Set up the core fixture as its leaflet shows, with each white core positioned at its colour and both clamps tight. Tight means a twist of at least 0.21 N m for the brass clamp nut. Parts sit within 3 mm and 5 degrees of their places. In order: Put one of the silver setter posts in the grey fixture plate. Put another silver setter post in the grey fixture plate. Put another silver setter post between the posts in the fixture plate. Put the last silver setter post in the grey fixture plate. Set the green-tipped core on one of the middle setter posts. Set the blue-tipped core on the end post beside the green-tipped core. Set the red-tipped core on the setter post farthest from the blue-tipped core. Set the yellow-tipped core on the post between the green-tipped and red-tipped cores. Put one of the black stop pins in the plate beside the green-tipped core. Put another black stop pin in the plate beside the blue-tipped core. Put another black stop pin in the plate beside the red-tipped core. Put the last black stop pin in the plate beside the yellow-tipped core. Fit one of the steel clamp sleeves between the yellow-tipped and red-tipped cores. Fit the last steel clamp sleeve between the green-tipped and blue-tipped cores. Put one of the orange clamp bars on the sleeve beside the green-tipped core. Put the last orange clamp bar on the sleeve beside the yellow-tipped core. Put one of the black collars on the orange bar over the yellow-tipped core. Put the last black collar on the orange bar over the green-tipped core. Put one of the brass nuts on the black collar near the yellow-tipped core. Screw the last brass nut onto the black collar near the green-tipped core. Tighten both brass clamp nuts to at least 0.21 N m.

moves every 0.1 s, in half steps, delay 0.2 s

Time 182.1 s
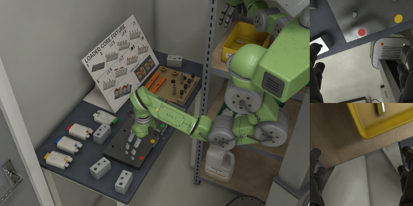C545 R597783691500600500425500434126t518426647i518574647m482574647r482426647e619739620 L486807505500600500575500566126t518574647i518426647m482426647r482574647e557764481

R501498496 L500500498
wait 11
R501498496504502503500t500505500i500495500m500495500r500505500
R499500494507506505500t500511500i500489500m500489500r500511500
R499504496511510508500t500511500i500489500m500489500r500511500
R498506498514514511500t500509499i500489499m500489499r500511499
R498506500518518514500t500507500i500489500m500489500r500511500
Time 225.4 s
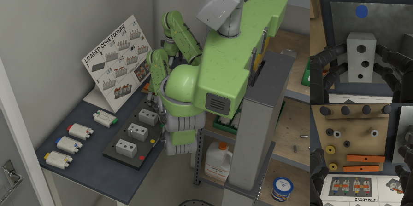C545 R516802621500600500455500411120t518432647i518568647m482568647r482432647e556763558 L500825585500600500455500411041t519528646i518471647m482471647r482528646e511758508

L494398487500496500500i500499500m500499500
R501498496 L485406473498490500500
R494498491500496500500 L467436449498478500500r500501500
R487498483500492500500 L449466425498468500500
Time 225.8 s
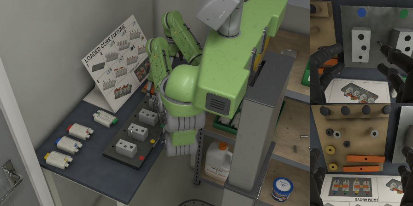C545 R517802621500600500455500411126t518426647i518574646m482574646r482426646e556763558 L499807584500600501456501410061t519538646i518461647m482461647r482538646e511752507

R479500474500486500500 L436490407498458500500e484512432
R468500463500480500500 L430502397498454500500
R458498455502474500500 L428508395498454500500
R451498448502470500500 L428508395498454500500
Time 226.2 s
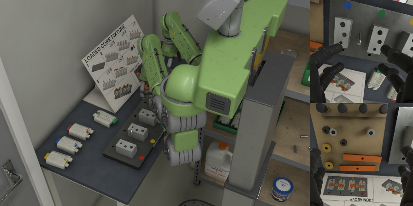C545 R515802619500600500458500409126t518426647i518574646m482574646r482426646e556763557 L492798573500600501472501404061t519538646i518461647m482461647r482538646e509750496

R448500441500468502500 L428508395498452500500
R444500441498466502500 L428508395498452500500
R442500440500464500500 L428508395498454500500
R442500438500464500500 L428508397496454499500
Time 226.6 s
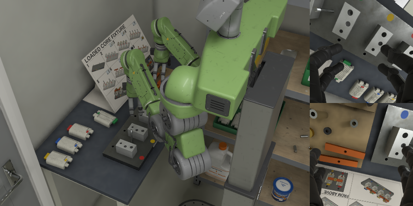C545 R505802609500600501477501403126t518426647i518574646m482574646r482426646e555763555 L477799552500600501505501400061t519538646i518461647m482461647r482538646e508754480

R442500438500464502500 L433508402496456499500
R442500440500464502500 L441508414498460502500
R442502440500466502500 L456506433498470502500
R444500439498466502500 L472502454498480502500
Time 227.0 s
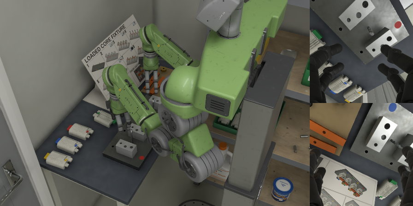C545 R491803595500600500506500400126t518426647i518574646m482574646r482426646e552763553 L460801528501600501541500409061t519538646i518461647m482461647r482538646e508758471

R444500439498464502500 L486500477
R444500441500464502500
R442500440500464502500
R442500440500466500500
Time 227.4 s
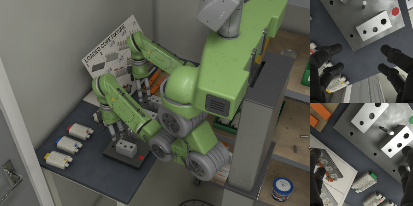C545 R479803583500600500531500405126t518426647i518574646m482574646r482426646e546763553 L453802518500600500554500416061t519538646i518461647m482461647r482538646e508759467

R442500440500466502500
R441500444500464502500
R439500456500464502500
R436500472500466502500
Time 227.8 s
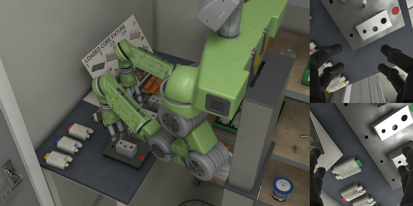C545 R466804570501600500555500416126t518426647i518574646m482574646r482426646e538762551 L453802518500600500554500416061t519538646i518461647m482461647r482538646e508759467

R441498489498472502500
R451498503498480502500
R465498512500486502500
R475498514502490502500
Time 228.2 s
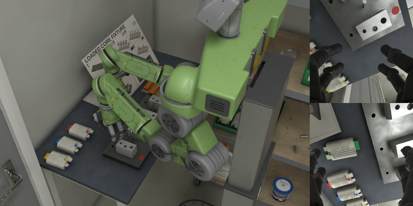C545 R453804563501600500573499432126t518426647i518574646m482574646r482426646e527759551 L453802518500600500554500416061t519538646i518461647m482461647r482538646e508759467

R475502516500490502500
R468508518500488502500
R466524520500488502500
R470540517500490502500
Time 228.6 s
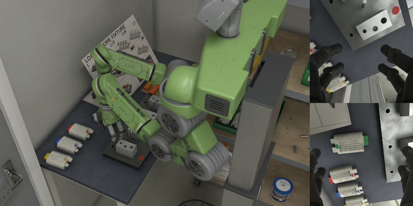C545 R447804565501600500579499438126t518426647i518574646m482574646r482426646e520757552 L453802518500600500554500416061t519538646i518461647m482461647r482538646e508759467

R481558513502492502500
R491566506
R500564502
R504554501
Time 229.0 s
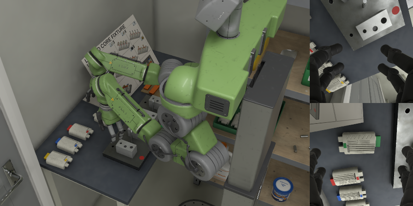C545 R439812569501600500584499446126t518426647i518574646m482574646r482426646e514759554 L453802518500600500554500416061t519538646i518461647m482461647r482538646e508759467

R504540499500500502500
R502526500
R502512500
R502504500
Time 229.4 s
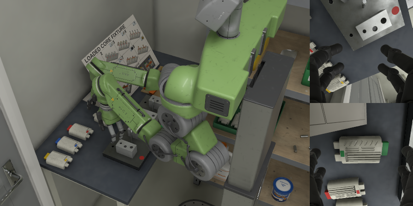C545 R439824569501600500584500446126t518426647i518574646m482574646r482426646e515764554 L453802518500600500554500416061t519538646i518461647m482461647r482538646e508759467

hold
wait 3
L504500501
R504498499
hold
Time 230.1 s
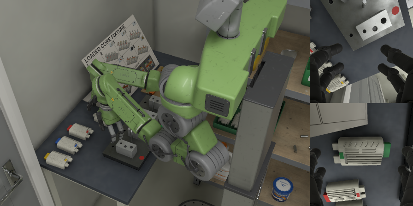C545 R439826569500600500584500446126t518426647i518574646m482574646r482426646e515765554 L453802518500600500554500416061t519538646i518461647m482461647r482538646e508759467

hold
hold
R504518503t500505500i500494501m500494501r500506501e498498502 L487506504500494500500t500506500i500494500m500495500r500506500e486514512
R503534505e500496502 L466514508500488500500t500511500i500489500m500489500r500511500e471522523
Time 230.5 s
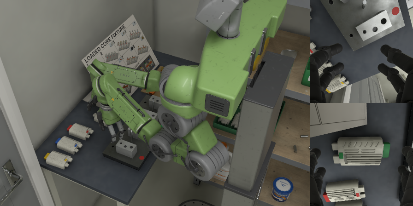C545 R439826569500600500584500446126t518426647i518574646m482574646r482426646e515765554 L453802518500600500554500416061t519538646i518461647m482461647r482538646e508759467

R503538505t500505500i500494500m500495500r500506500 L438524517500482500500t500516500i500484500m500484500r500516500
R500528502t500503500i500496500m500496500r500504500 L415532520500476500500t500516500i500482500m500482500r500518500
R500516502t500503500i500496500m500496500r500504500 L399540526502470500500t500518501i500482500m500482500r500518500
R502506500t500503500i500496500m500496500r500505500 L389542528502466502500t500518500i500482499m500482499r500518499
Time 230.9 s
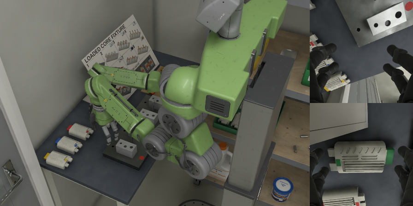C545 R439832570500600500584500446119t518432647i518567647m482567647r482433647e515765555 L444806520501600499562499422087t519552646i518449647m482449647r482551647e502762471

Rt500503500i500496500m500496500 L385544527501464504500t500514500i500486499m500486499r500514499
Rt500503500i500501500m500496500r500499500 L387542527501464504500t500507500r500509500
Rt500503500m500496500r500499500 L395542527503468505500t500503500
Rt500503500m500496500 L408540523503472505500
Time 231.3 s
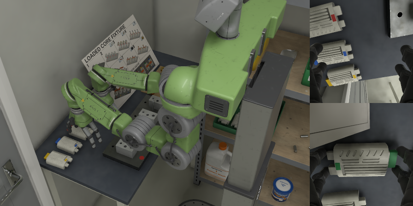C545 R439834570500600500584500446113t518435647i518564647m482563647r482436646e515766555 L423814525502600499578498437126t519572647i518429646m482429647r482570646e485762481

Rt500498500m500496500 L438540515501480504500
Rm500496500 L466534508501490504500t500499500
Rm500496500 L489520502
Rm500496500
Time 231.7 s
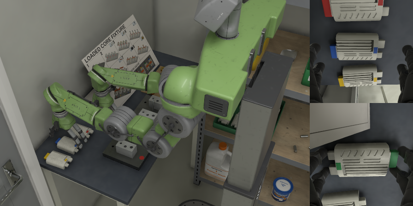C545 R439834570500600500584500446114t518436647i518567647m482558647r482435646e515766555 L403824530502600499589498454126t519575647i518426646m482426646r482574647e469758489

Rm500496500
Rm500496500
Rm500496500
Rm500495500
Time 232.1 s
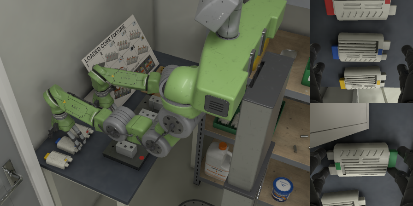C545 R439833570500600500584500446115t518435647i518566647m482553647r482435646e515766555 L403826530501600500589499455126t519574647i518426646m482426646r482574647e468758489

Rm500495500
Rm500495500
Rt500506500i500494501m500494500r500507501
R502496498t500517502i500477503m500479499r500524503
